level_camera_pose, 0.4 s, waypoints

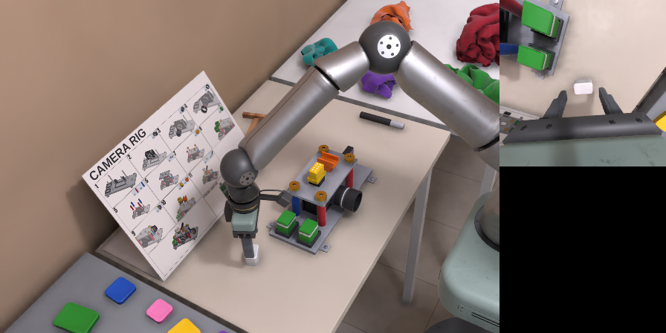R -100 998 839, 0 100 0, -11 0 -99, 61. Base. Camera 1063, -7 68 73, 99 10 0
R475750460500600500489500401061 B500500500

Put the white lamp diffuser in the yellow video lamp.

R475761460500600500487500401061
